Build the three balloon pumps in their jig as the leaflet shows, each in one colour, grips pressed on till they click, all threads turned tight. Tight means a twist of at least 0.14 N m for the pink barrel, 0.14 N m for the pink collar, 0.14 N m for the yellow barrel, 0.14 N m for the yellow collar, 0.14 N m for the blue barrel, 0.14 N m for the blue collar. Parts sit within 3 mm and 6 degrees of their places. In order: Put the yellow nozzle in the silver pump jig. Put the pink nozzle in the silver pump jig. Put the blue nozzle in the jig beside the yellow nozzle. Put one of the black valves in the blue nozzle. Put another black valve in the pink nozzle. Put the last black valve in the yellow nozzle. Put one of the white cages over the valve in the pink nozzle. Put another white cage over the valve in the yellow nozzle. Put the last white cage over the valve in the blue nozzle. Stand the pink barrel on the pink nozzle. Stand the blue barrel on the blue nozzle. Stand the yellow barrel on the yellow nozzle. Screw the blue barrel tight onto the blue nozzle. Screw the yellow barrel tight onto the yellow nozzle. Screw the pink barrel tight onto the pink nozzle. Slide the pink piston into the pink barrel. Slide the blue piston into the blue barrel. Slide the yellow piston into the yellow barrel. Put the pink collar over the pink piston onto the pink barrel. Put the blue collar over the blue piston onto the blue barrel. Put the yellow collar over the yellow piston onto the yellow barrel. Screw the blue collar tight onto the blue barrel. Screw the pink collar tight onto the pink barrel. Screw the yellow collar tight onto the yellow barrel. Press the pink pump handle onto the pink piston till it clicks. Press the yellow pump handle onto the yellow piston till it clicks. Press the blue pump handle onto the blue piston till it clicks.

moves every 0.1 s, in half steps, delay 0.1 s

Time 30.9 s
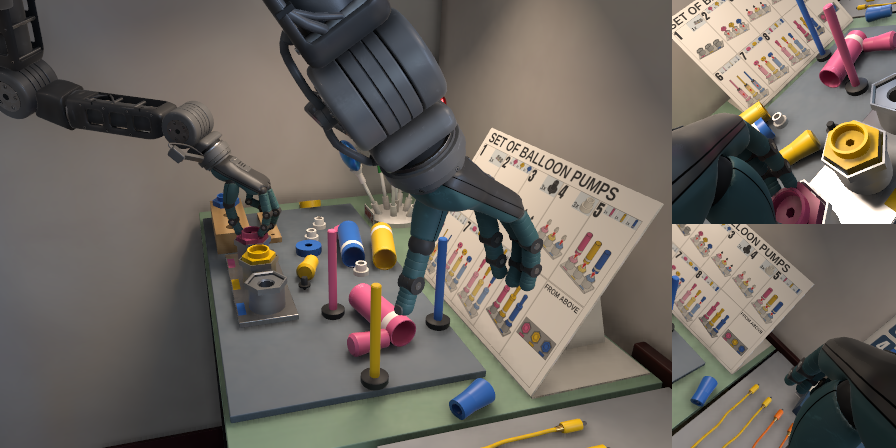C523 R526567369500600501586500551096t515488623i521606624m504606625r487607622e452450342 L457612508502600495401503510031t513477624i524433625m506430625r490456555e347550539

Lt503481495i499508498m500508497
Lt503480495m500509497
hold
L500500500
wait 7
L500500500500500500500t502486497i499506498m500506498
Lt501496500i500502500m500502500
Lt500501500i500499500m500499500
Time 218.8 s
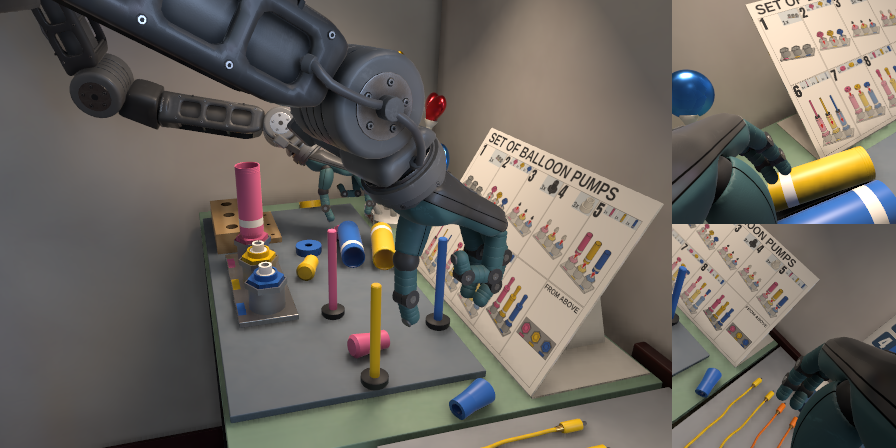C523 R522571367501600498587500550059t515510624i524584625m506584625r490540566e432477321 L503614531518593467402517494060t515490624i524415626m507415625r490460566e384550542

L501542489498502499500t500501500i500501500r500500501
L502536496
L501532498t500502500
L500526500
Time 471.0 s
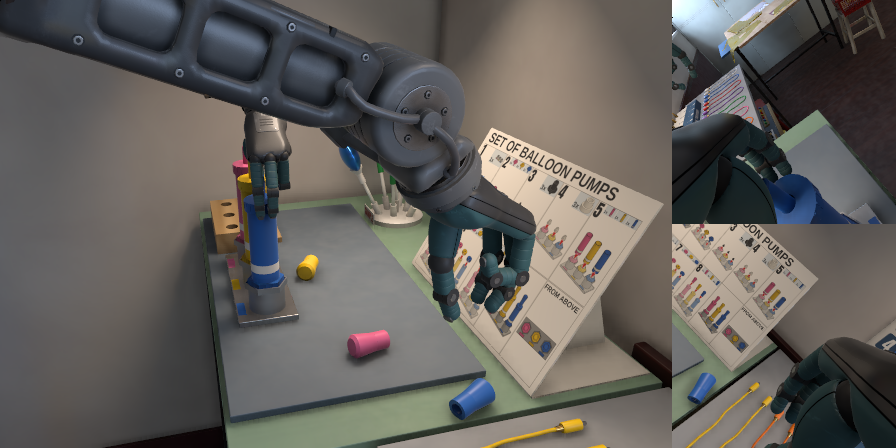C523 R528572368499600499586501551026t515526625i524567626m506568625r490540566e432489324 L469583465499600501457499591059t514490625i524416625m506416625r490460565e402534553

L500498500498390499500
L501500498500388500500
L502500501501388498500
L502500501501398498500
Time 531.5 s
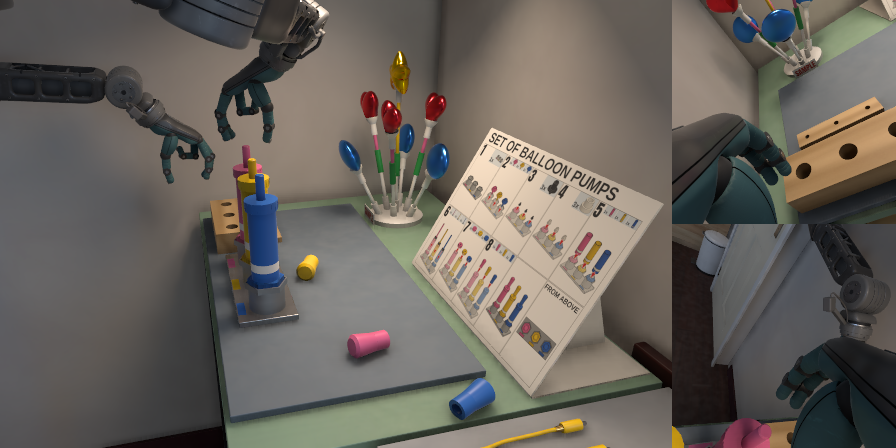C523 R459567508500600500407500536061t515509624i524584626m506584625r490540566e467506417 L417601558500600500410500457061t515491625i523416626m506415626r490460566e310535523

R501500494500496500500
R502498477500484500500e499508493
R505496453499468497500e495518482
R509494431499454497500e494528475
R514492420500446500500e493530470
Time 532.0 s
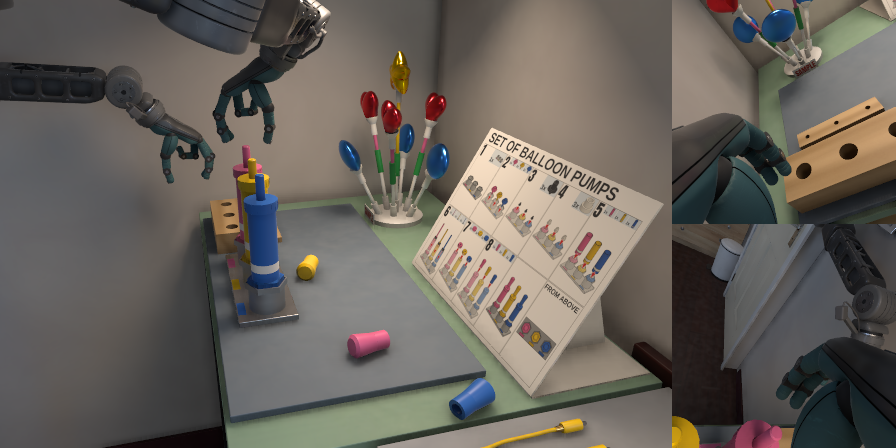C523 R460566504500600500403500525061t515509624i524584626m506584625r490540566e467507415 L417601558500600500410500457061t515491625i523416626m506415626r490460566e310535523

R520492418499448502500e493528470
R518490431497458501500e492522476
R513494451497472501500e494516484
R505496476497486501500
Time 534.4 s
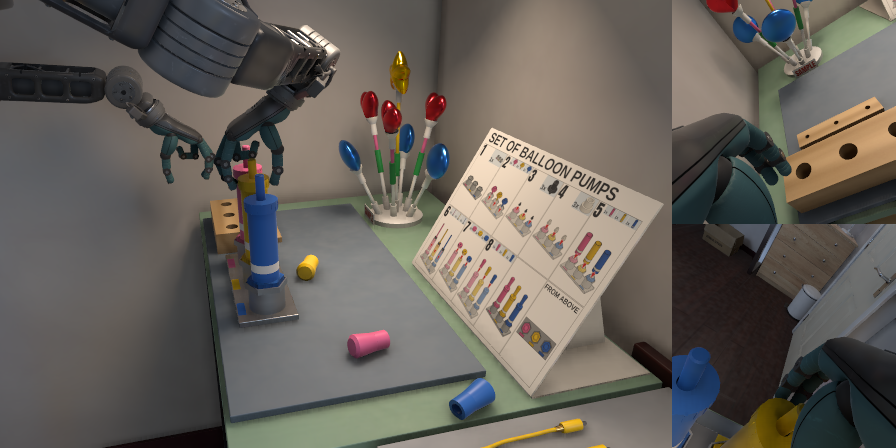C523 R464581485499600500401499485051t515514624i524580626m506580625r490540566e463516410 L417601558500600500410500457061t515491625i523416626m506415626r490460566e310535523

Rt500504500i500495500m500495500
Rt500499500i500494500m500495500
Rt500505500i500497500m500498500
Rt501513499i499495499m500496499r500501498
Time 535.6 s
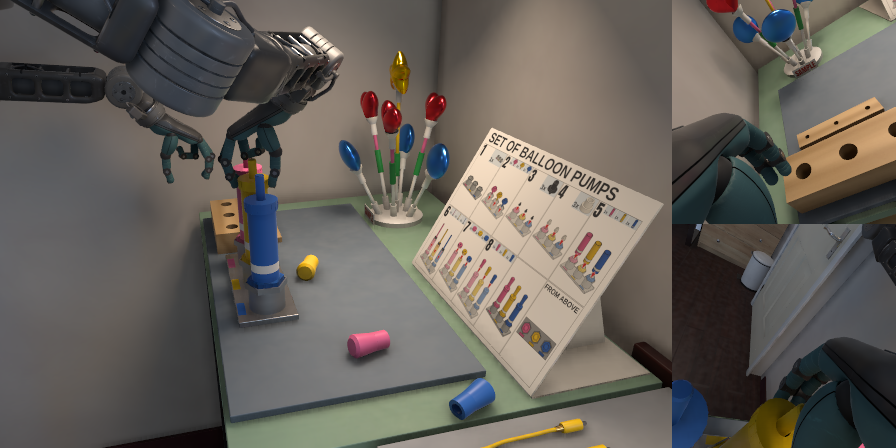C523 R464581485500600500406500535045t514516624i524576625m507576625r490540559e462521397 L417601558500600500410500457061t515491625i523416626m506415626r490460566e310535523

R500502500504610502500
R500502500504610502500
R500502500504608502500i498489498r500501499
R500500500504606502500e447536434
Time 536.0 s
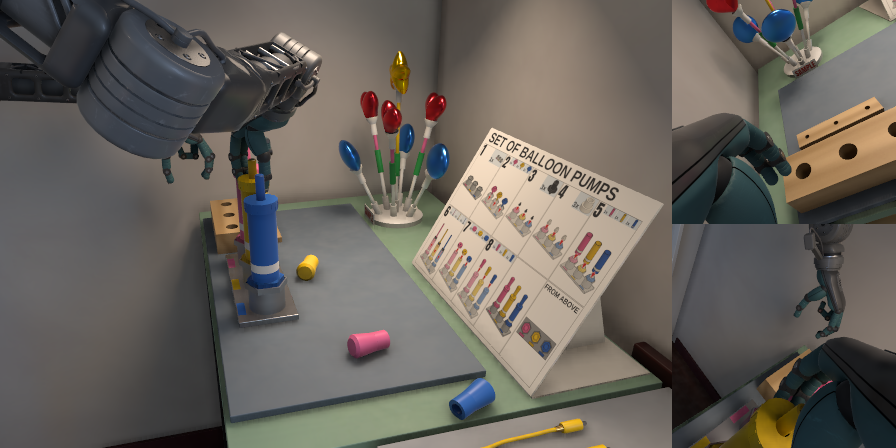C523 R464581485500600500449500586045t514516624i524576625m507576625r490541556e458524382 L417601558500600500410500457061t515491625i523416626m506415626r490460566e310535523

R500502500504602502500
R499502502502604501500e431554473
R499502502502604501500
R499500502503608499500
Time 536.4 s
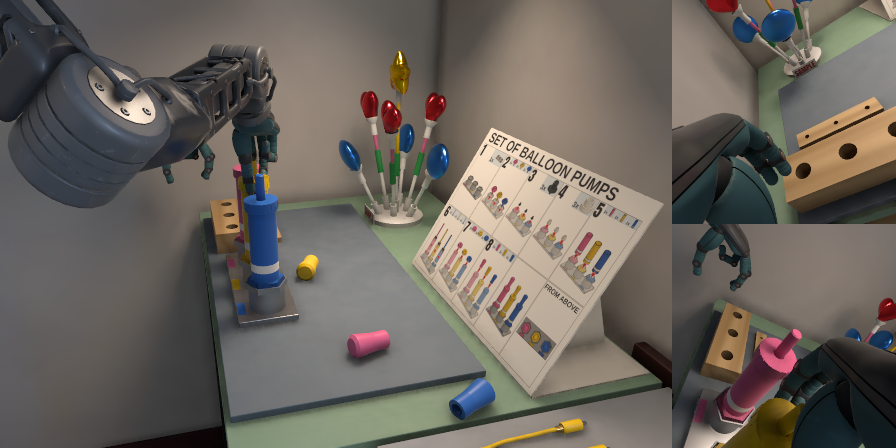C523 R464582485500600500518500598045t515516624i524576625m507576625r490542556e447532373 L417601558500600500410500457061t515491625i523416626m506415626r490460566e310535523

R501500503503610499500
R502500501503612499500
R502500501500612500500e419554579
R502502501500612500500e437538592
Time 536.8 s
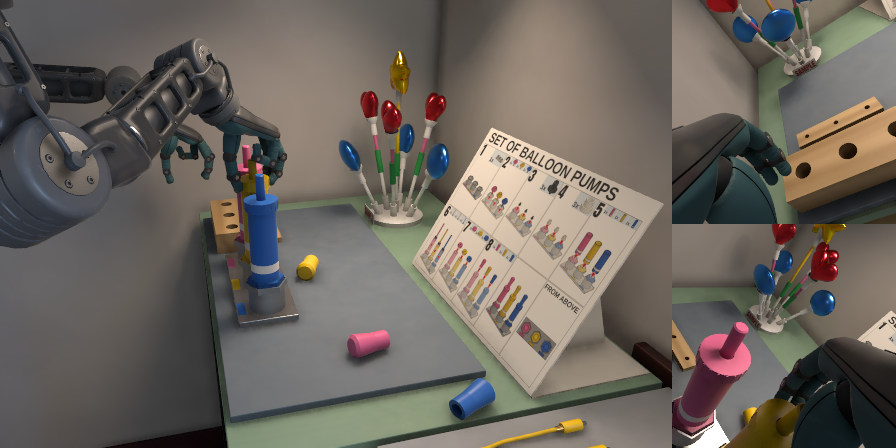C523 R463582484500600501586500551045t515516624i524576625m507576625r490542556e426548383 L417601558500600500410500457061t515491625i523416626m506415626r490460566e310535523

R501502503498608499500e452526599
R500500500499594497500
R500500500498574499500
R500500500498544499500
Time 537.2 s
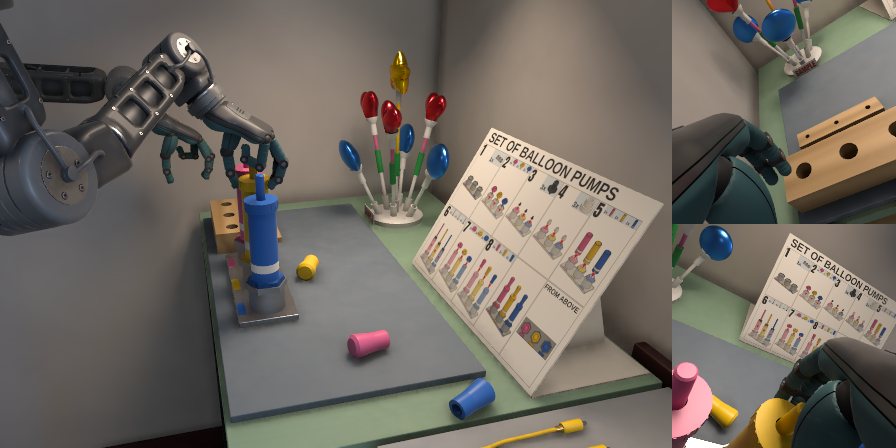C523 R463582485501600501600499493045t515516624i524576625m507576625r490542556e419551397 L417601558500600500410500457061t515491625i523416626m506415626r490460566e310535523

hold
Rt504521496r500501500
hold
hold
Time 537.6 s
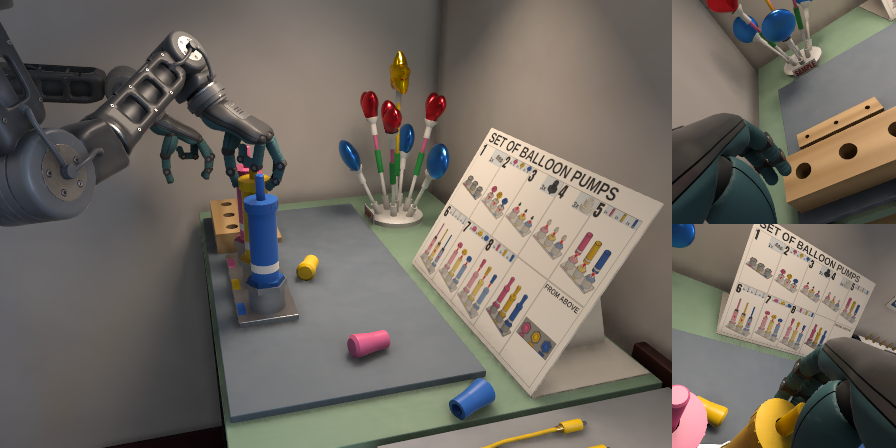C523 R463582485500600500598499480045t515516625i524576625m507575625r490543556e416552403 L417601558500600500410500457061t515491625i523416626m506415626r490460566e310535523

Rt501511498i500495499m499495499
R500500500501494498500t499500500i500499500m500501500r500499500
R500500500501480498500t499498500i500502500m500502500
R500500500498464499500t499496500i500504500m501504500
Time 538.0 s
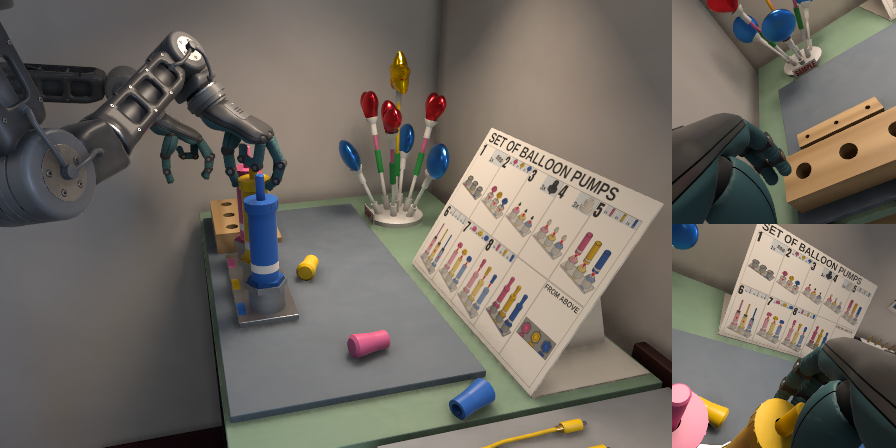C523 R463582485501600500599499483047t516514624i524577626m506576625r490543556e416552403 L417601558500600500410500457061t515491625i523416626m506415626r490460566e310535523

R502500501498434499500t499495500i500507500m500507500r500499502e540490432
R502500501498408499500r500499505
R501500498499392497500t500498500i500503500r500498506
R498500499501388498500r500499506e571456404
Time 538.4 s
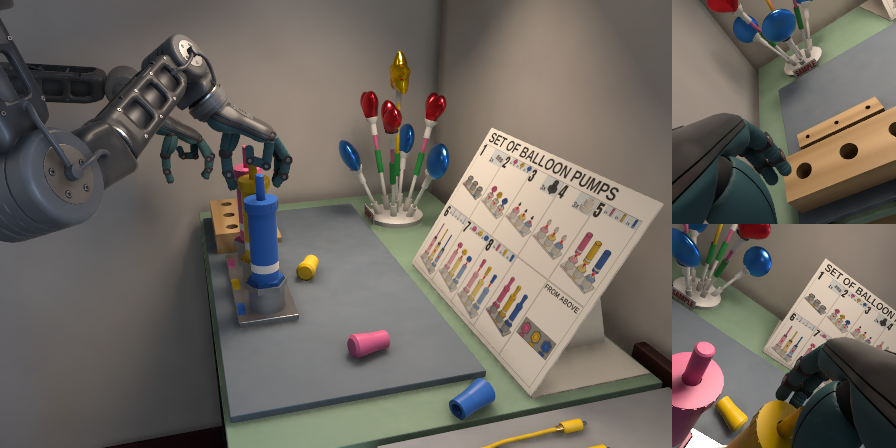C523 R464582485501600499595499533059t515509624i524584626m506583625r490541559e423550391 L417601558500600500410500457061t515491625i523416626m506415626r490460566e310535523

R497500501500388500500t500501500r500499505
R500498500500388500500
R500498500500390500500r500500502
R501500498501392503500
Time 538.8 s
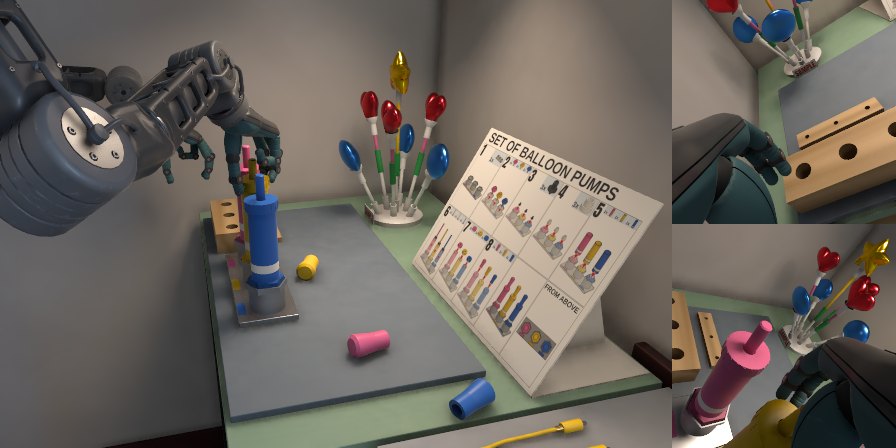C523 R464582485502600500536499593058t515510624i524584626m506584625r490540565e442537373 L417601558500600500410500457061t515491625i523416626m506415626r490460566e309535523

R503500499501396503500
R504498502499398502500
R501498503500398500500e549464546
R499498502500396500500
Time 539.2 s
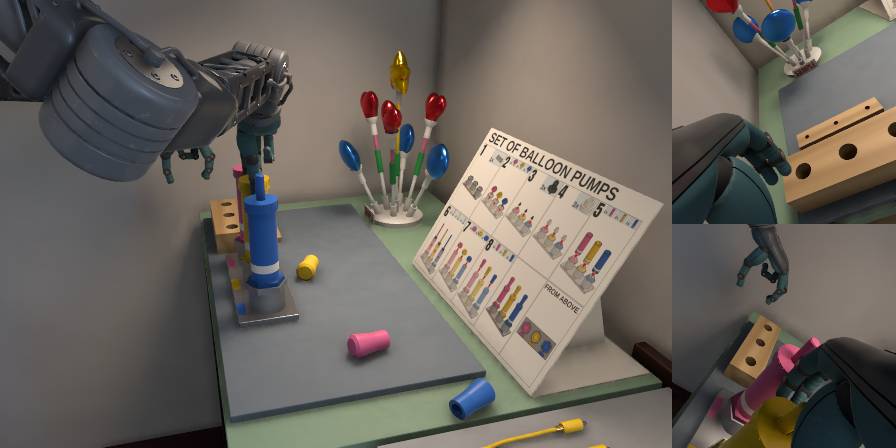C523 R464582485501600500466500594058t515510624i524584626m506584625r490540566e455525377 L417601558500600500410500457061t515491625i523416626m506415626r490460566e310535523

R497500501499392502500
R499498502497390501500
R499498502497390501500
R500498500497388501500
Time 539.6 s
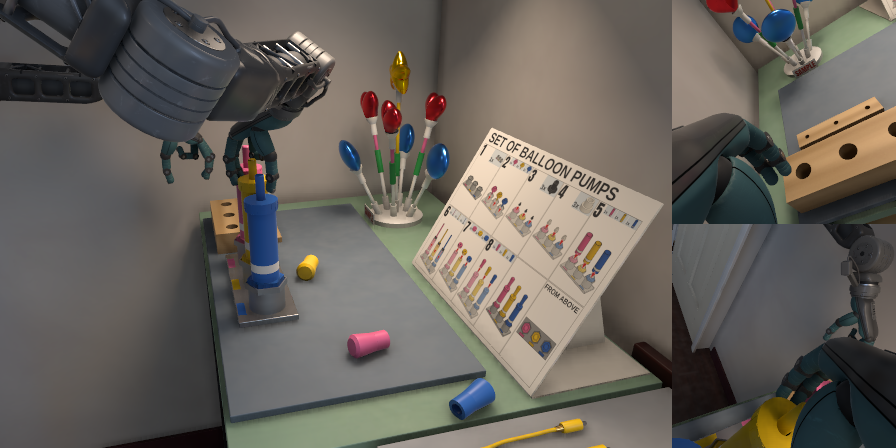C523 R464581485500600501411499545058t515510624i524584626m506584625r490540566e461521394 L417601558500600500410500457061t515491625i523416626m506415626r490460566e310535523

R500498500497398501500
R499498502498416499500
R498500499498446499500
R499500497498474499500
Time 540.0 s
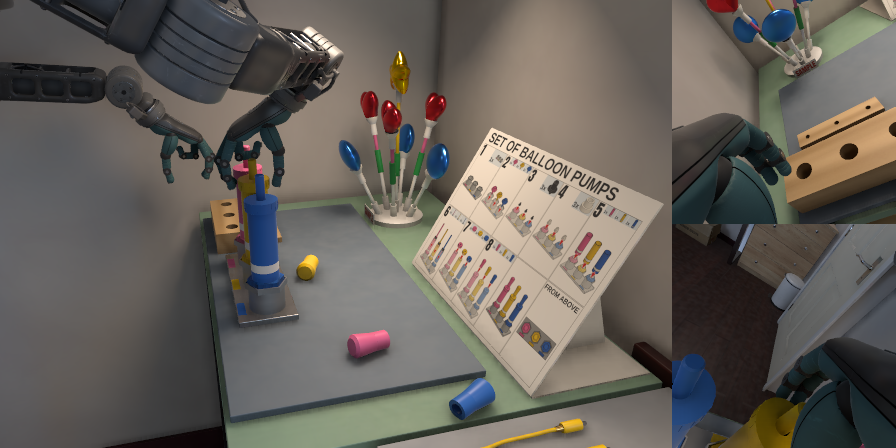C523 R464581485499600501401499488058t515510624i524584626m506584625r490540566e463517410 L417601558500600500410500457061t515491625i523416626m506415626r490460566e310535523

hold
hold
Rt500501500i500499500m500499500
Rt500505500i500495500m500495500
hold
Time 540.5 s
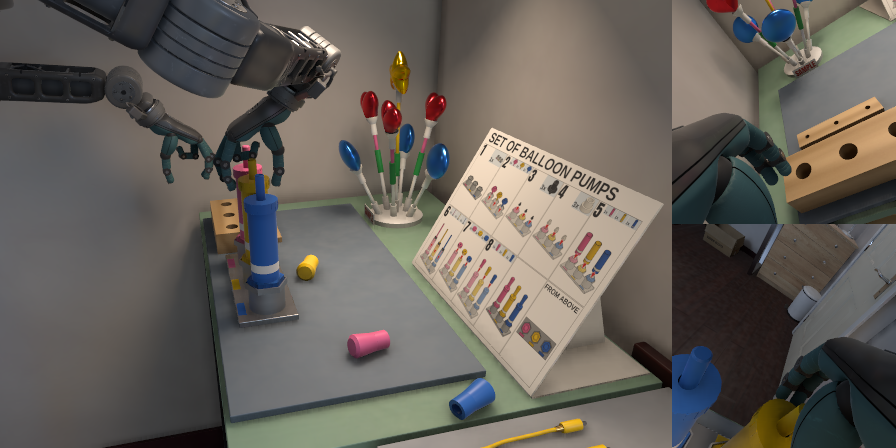C523 R464581485499600500401499485055t515512625i524582626m506582625r490540566e463517410 L417601558500600500410500457061t515491625i523416626m506415626r490460566e310535523

Rt500504500i500495500m500495500
Rt500504500i500495500m500495500
Rt500499500i500495500m500495500
Rt500501500i500499500m500499500
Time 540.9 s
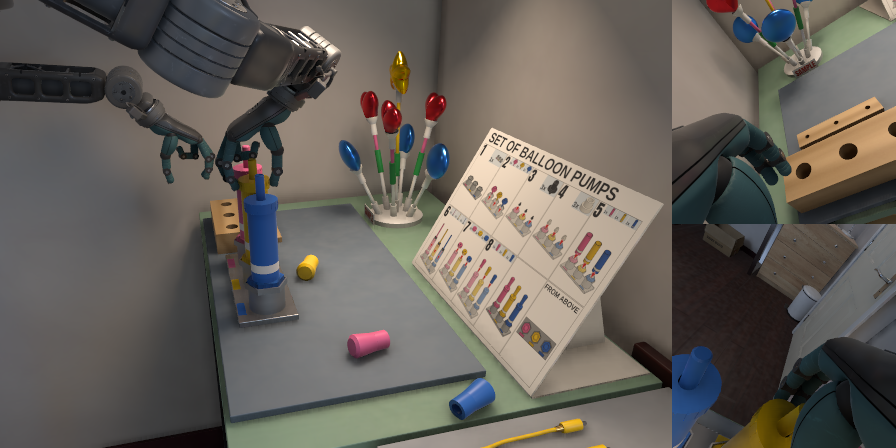C523 R464581485499600500401499485048t515514625i524577626m506577626r490540566e463517410 L417601558500600500410500457061t515491625i523416626m506415626r490460566e310535523

Rt501509499i499497499m500497499r500500499
Rt501518497i499494499m500495498r500500497
Rt501521496i499491498m500492497
Rm500491498r500500497
R499500502500512500500t501520497i499489499m500489498r500500497
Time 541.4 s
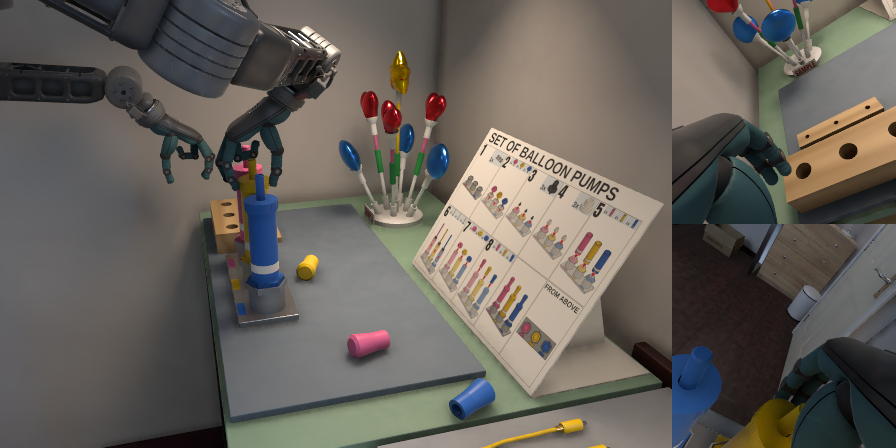C523 R464581485499600500401499485045t515516624i524577625m506577625r490540563e463517410 L417601558500600500410500457061t515491625i523416626m506415626r490460566e310535523

R501500503500532500500
R500500500500560500500r500500497e499514446
R501502498502586501500
R501502498502604501500t502520496i499490498m499490497r500501497
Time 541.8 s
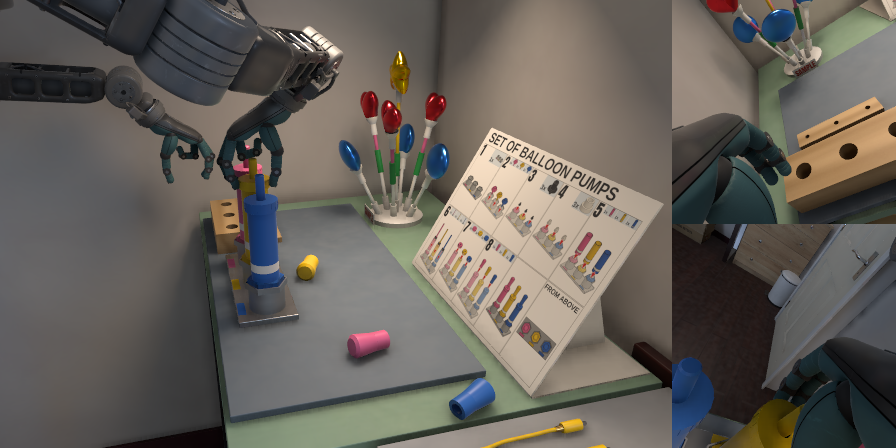C523 R464581485499600500400499506045t514516624i524576626m507576625r490540560e463518405 L417601558500600500410500457061t515491625i523416626m506415626r490460566e310535523

R501502498502610501500
R500502500502610501500e476520399
R500502500502610501500r500501499
R500502500504608502500e460526423
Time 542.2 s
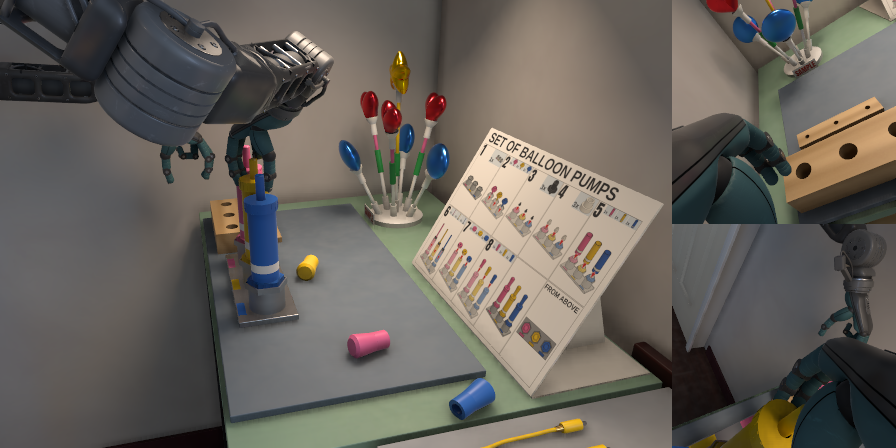C523 R464581485500600500430500572045t514516624i524575625m506576625r490541557e459523386 L417601558500600500410500457061t515491625i523416626m506415626r490460566e310535523

R499502502504604500500e442544441
R499502502503602499500r500501499
R502502501502604501500
R502502501502606501500
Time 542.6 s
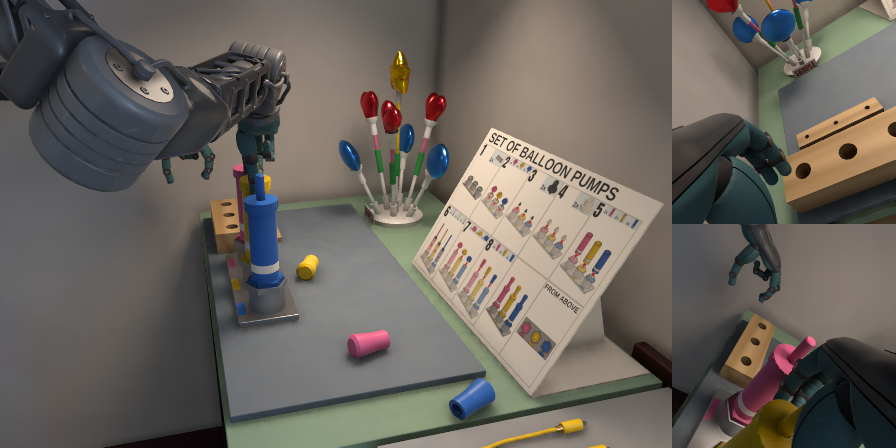C523 R464582485500600500497500600045t514516624i524575625m506576625r490542556e449530373 L417601558500600500410500457061t515491625i523416626m506415626r490460566e310535523

R500502500503608499500
R499502502503610499500
R502502501500612500500
R502502501500612500500
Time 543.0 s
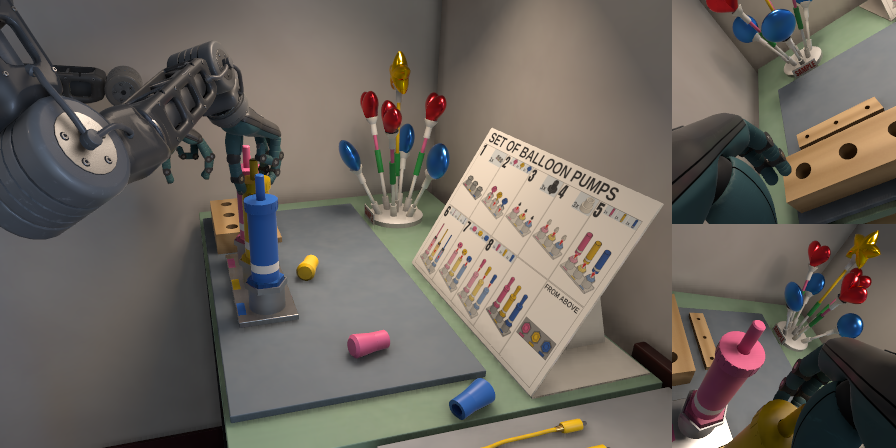C523 R464582485500600501572499569045t514516624i524575625m506576625r490543556e429546380 L417601558500600500410500457061t515491625i523416626m506415626r490460566e310535523

R502502501498612499500e436538595
R500502500498606499500e455524596
R500500500498590499500
R498500499498566499500t503521496
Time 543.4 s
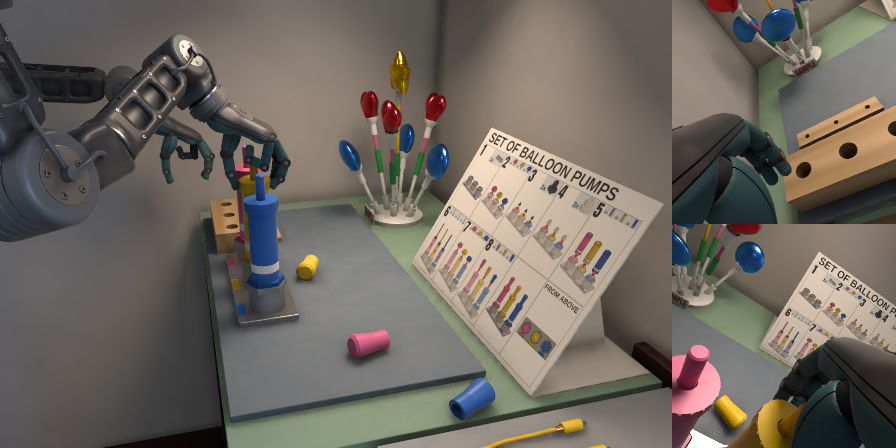C523 R464582485500600501599500510045t514516624i524575625m506576625r490543556e421551394 L417601558500600500410500457061t515491625i523416626m506415626r490460566e310535523

R498500499498534499500
hold
hold
hold
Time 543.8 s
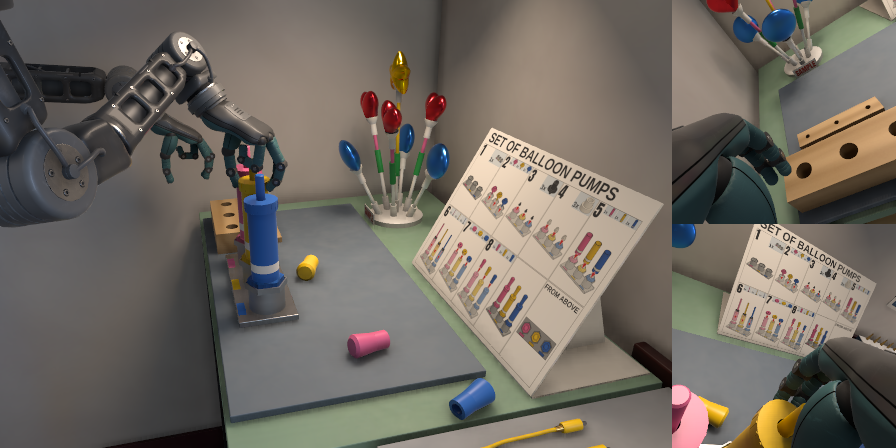C523 R463582485501600500598499480045t515516624i524575625m506576625r490543556e416552403 L417601558500600500410500457061t515491625i523416626m506415626r490460566e310535523

Rt502518497i499492499m500492498
R502500501499494497500t501507499i499497499m500497499
R502500501499480497500t500499500i500501500m500501500
R500500500500464500500t500497500i500503500m500503500
R501500498500434500500t500496500i500504500m500505500e536490431
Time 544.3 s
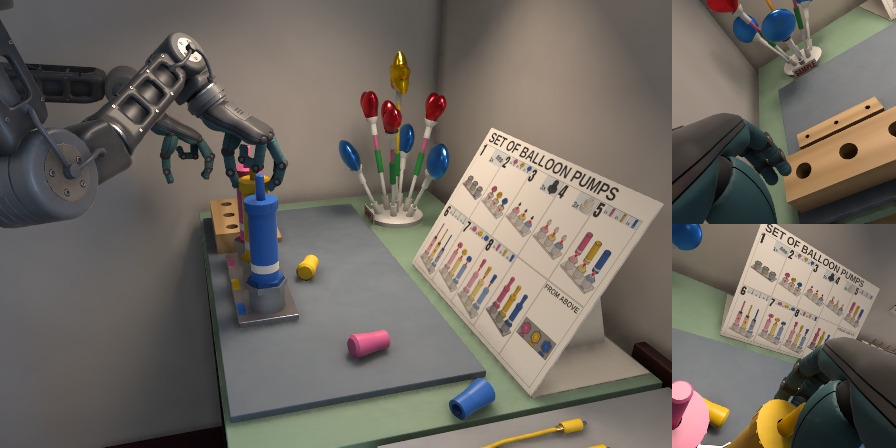C523 R464582485501600500599499489048t515514624i524577625m506577625r490543556e418552399 L417601558500600500410500457061t515491625i523416626m506415626r490460566e310535523

R500500500499408497500t500495500i500507500m500506500r500499504
R501500498499392497500t500497500i500505500r500498506
R500500500500388500500t500499500r500497507e572454406
R500500500500388500500r500499505
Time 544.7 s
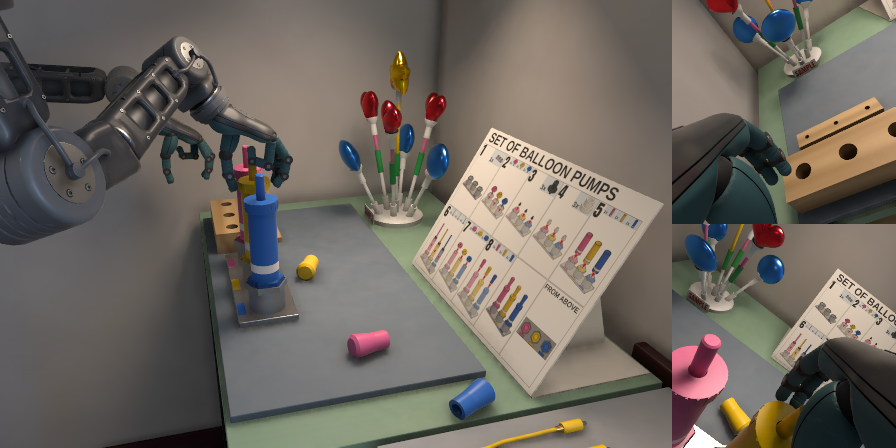C523 R464583485501600500586499550059t515509624i524583625m506583625r490541560e430546381 L417601558500600500410500457061t515491625i523416626m506415626r490460566e310535523

R500498500500388500500r500500504
R500500500500390500500
R502498501502394501500
R502498501501396503500r500500501
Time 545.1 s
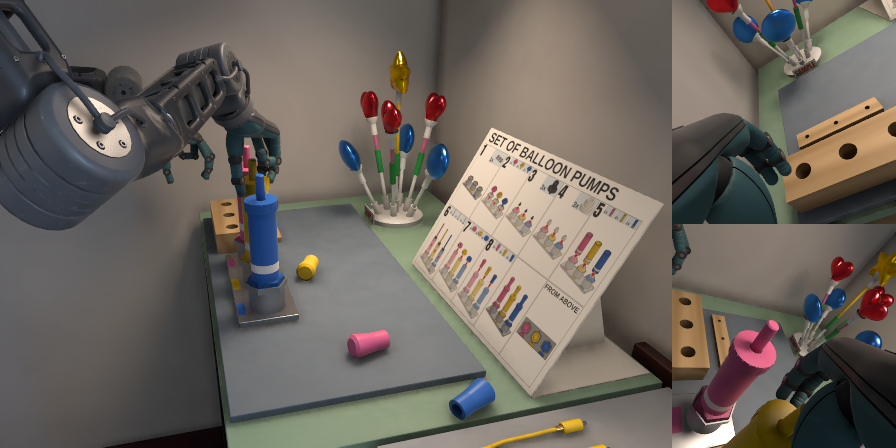C523 R464582485501600500535500593059t515510624i524583625m506584625r490540565e442536373 L417601558500600500410500457061t515491625i523416626m506415626r490460566e310535523

R502498501499398502500
R502500501500398500500e549464546
R500500500500396500500
R497498501499392502500
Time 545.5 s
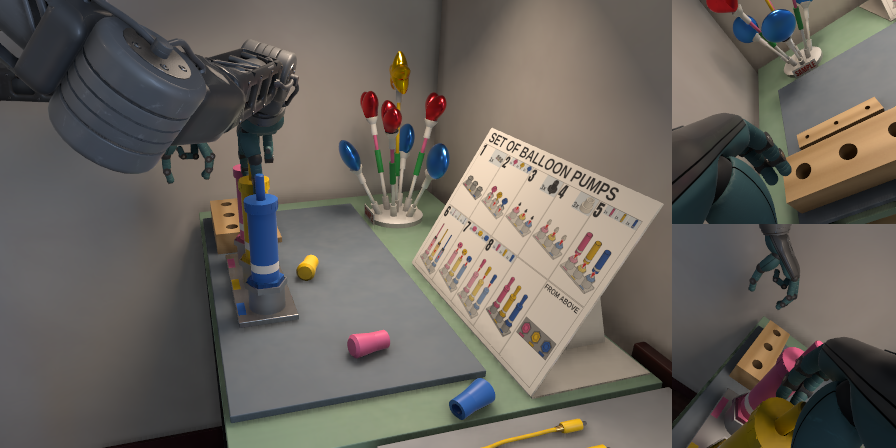C523 R464582485501600501457499590059t515510624i524583625m506584625r490540566e457524380 L417601558500600500410500457061t515491625i523416626m506415626r490460566e310535523

R499498502497390501500
R499498502497388501500
R499500502498388499500
R499498502498398499500
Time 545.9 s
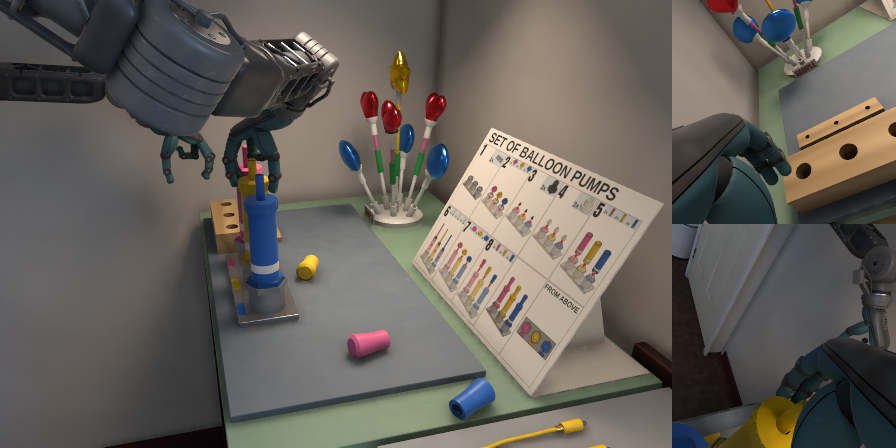C523 R464581485499600501407499536059t515510624i524583625m506584625r490540566e462520399 L417601558500600500410500457061t515491625i523416626m506415626r490460566e310535523

R500498500497416501500
R498500499497444501500
hold
R500500500498494499500
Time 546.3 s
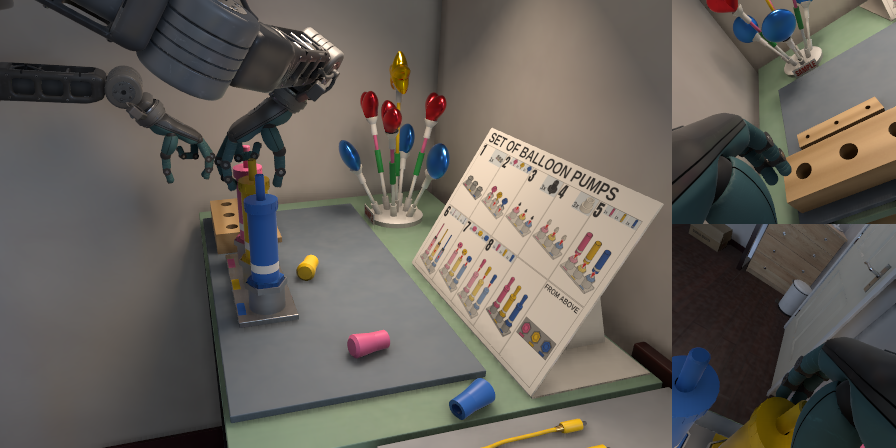C523 R464581485498600501401498488059t515510624i524583625m506584625r490540566e463517410 L417601558500600500410500457061t515491625i523416626m506415626r490460566e310535523

hold
hold
Rt500506500i500495500m500495500
hold
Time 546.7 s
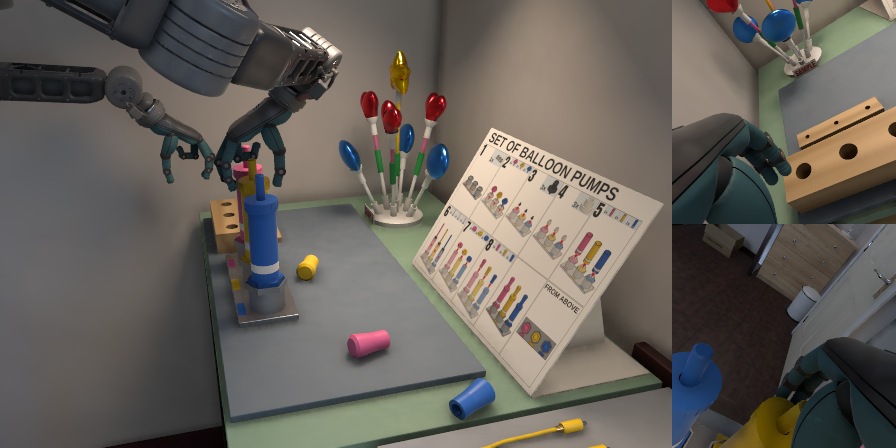C523 R464581485498600500401498485058t515510624i524583625m506583625r490540566e463516411 L417601558500600500410500457061t515491625i523416626m506415626r490460566e310535523

Ri500495500m500495500
Rt500504500i500495500m500495500
Rt500504500i500495500m500495500
Rt500503500i500499500m500499500
Rt501511499i499496500m500497499r500500498
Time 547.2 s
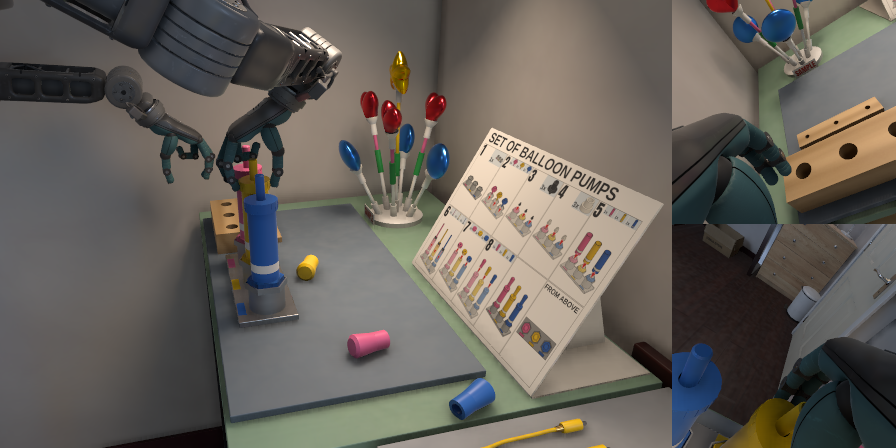C523 R464581485498600500401498485047t515515624i524577626m506577626r490540566e463516411 L417601558500600500410500457061t515491625i523416626m506415626r490460566e310535523

Rt501519497i499493499m500493498r500500497
R500500500500504500500t501519496i499491498m500491497r500500497
R500500500500522500500t501520496i499488498m500489497r500500497
R500500500500544500500r500500497
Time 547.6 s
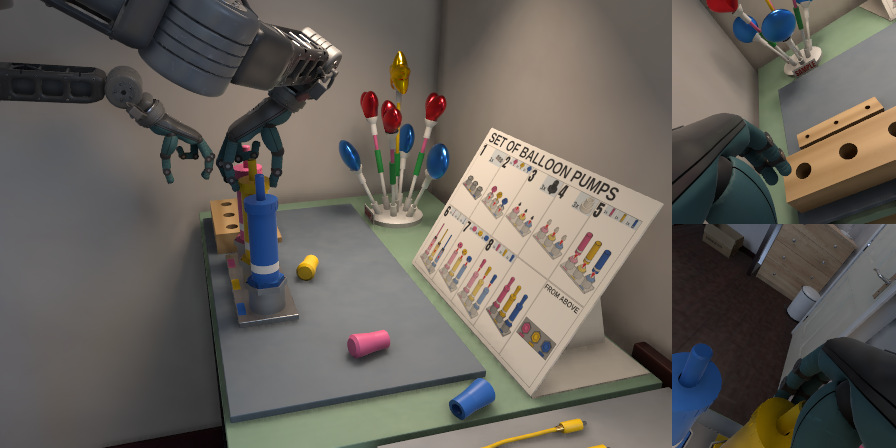C523 R464581485498600500401498486045t515517624i524577626m506577625r490540563e463516411 L417601558500600500410500457061t515491625i523416626m506415626r490460566e310535523

R501500498500574500500r500500497e499518428
R500502500502596501500r500500497
R503500499502608501500
R500502500502610501500r500501497
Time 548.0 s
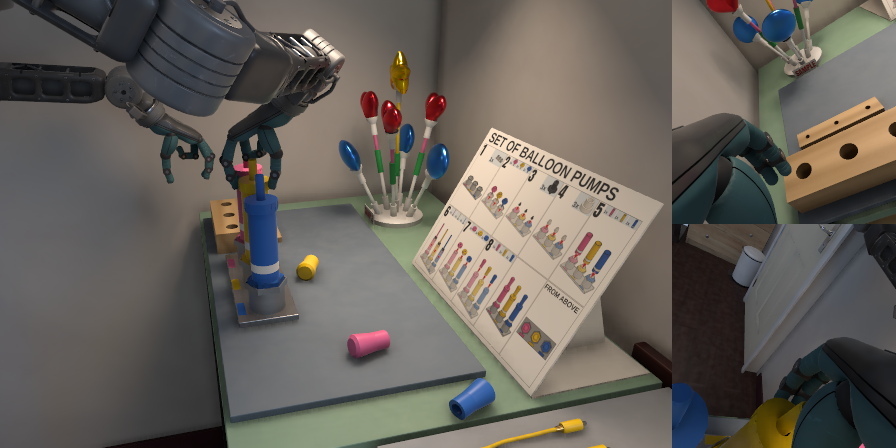C523 R464582485499600500408499540045t514517624i524576625m506577625r490540559e461522393 L417601558500600500410500457061t515491625i523416626m506415626r490460566e310535523

R500502500502610501500e473518400
R500502500502610501500
R500500500504606500500t503520496r500501499e450534429
R499502502504602500500
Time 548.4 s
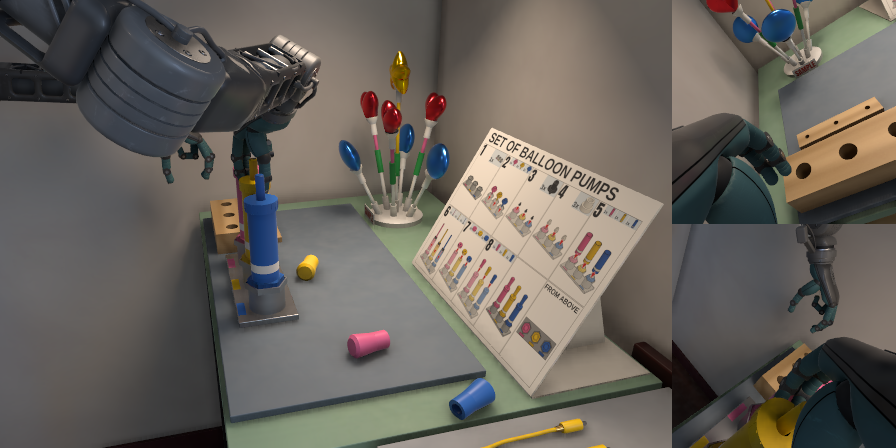C523 R465582485500600500454500589045t514517624i524576625m506577625r490541557e457524380 L417601558500600500410500457061t515491625i523416626m506415626r490460566e309535523

R497502501504602502500e433552468
R502500501502602501500
R502500501502604501500
R501500503503606499500
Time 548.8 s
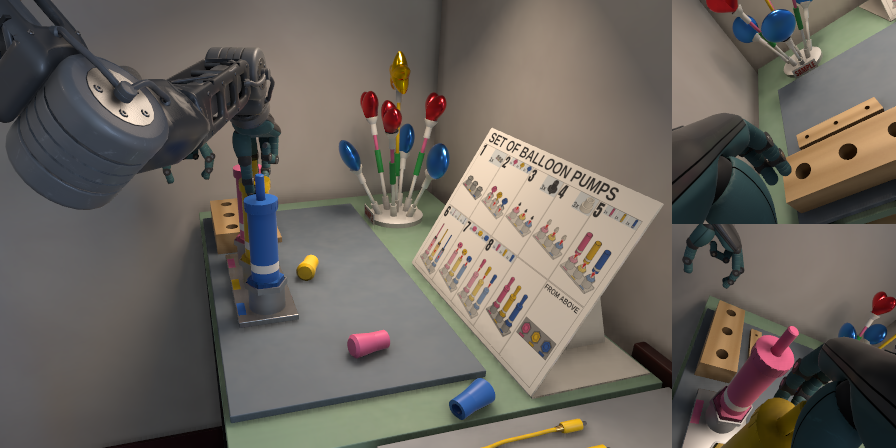C523 R464582485500600500531500595045t515517624i524576625m506577625r490542556e441537373 L417601558500600500410500457061t515491625i523416626m506415626r490460566e310535523

R501502503501610498500
R502502501501612498500
R502500501500612500500e426548588
R500500500500612500500e446530596
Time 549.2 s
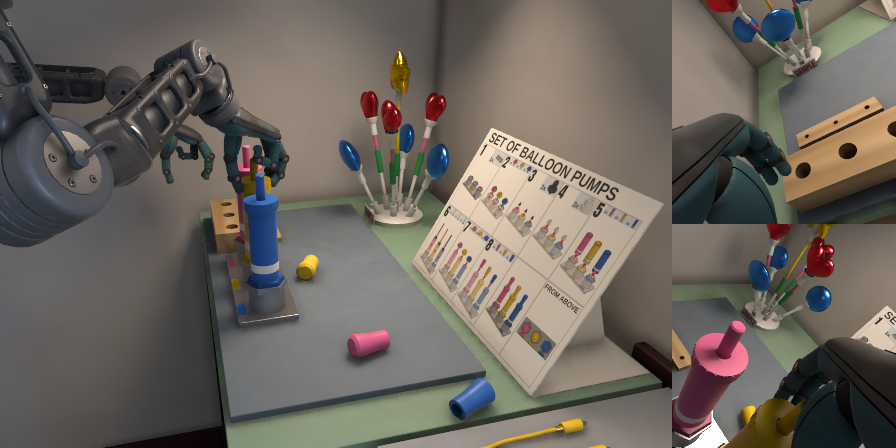C523 R464583485500600501583500556045t515516624i524576625m506576625r490542556e428547382 L417601558500600500410500457061t515491625i523416626m506415626r490460566e310535523

R502500501498600499500
R500500500499582497500
R500502500498552499500
R500500500498524499500
